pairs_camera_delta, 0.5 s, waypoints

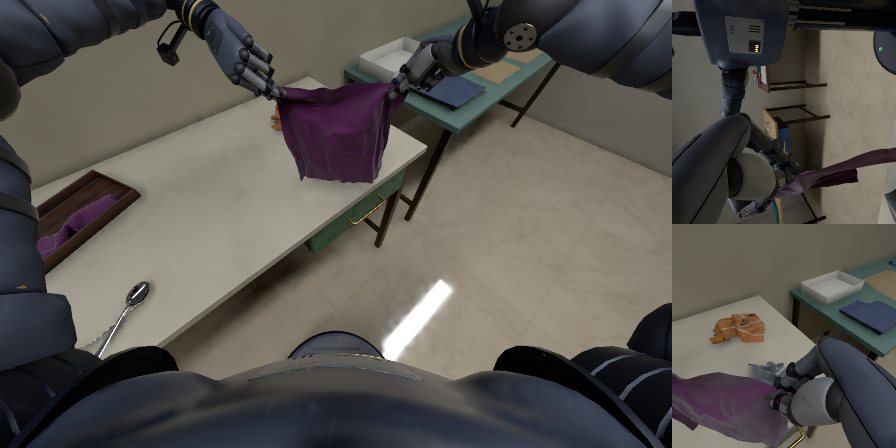R 117 -260 442, -56 35 75, 18 -83 53, 0, tips 17 40 125, 23 49 125, 6 47 125, -10 43 56, -22 42 51. L -117 -260 442, 72 20 66, -25 -81 52, 0, tips 13 -45 124, 25 -47 125, 7 -54 128, -10 -43 56, -22 -42 51. Base. Head 0 57. Camera 1402, 0 -54 -84

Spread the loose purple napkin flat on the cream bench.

R: position x=+0 y=+0 z=-1 rotation rx=+0.1 ry=+0.0 rz=+0.0 thumb thumb_x=+1 thumb_y=+31 thumb_z=-15 index index_x=-5 index_y=-15 index_z=-7 middle middle_x=-2 middle_y=-13 middle_z=-9 ring ring_x=+0 ring_y=+0 ring_z=+0 little little_x=+0 little_y=+0 little_z=+0 | L: position x=+0 y=+0 z=+0 thumb thumb_x=+5 thumb_y=-27 thumb_z=-13 index index_x=-6 index_y=+13 index_z=-7 middle middle_x=-3 middle_y=+19 middle_z=-11 ring ring_x=+0 ring_y=+0 ring_z=+0 little little_x=+0 little_y=+0 little_z=+0 | base forward=+9 left=+1 turn_left=+17.7
